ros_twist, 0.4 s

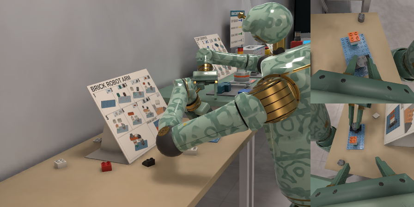R 524 -280 883, -19 54 -82, 94 34 0, 77. L 445 -88 815, -24 -56 -80, -92 40 0, 30. Base. Camera -26 1174 1230, 47 -85 -23, -88 -48 -5

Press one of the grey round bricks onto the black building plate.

right_twist: {linear: {x: 0.000, y: 0.000, z: 0.000}, angular: {x: 0.00, y: 0.00, z: 0.00}}
right_gripper: {position: 0.077}
left_twist: {linear: {x: 0.000, y: 0.000, z: 0.006}, angular: {x: 0.00, y: 0.00, z: 0.00}}
left_gripper: {position: 0.021}
cmd_vel: {linear: {x: 0.000, y: 0.000}, angular: {z: 0.000}}
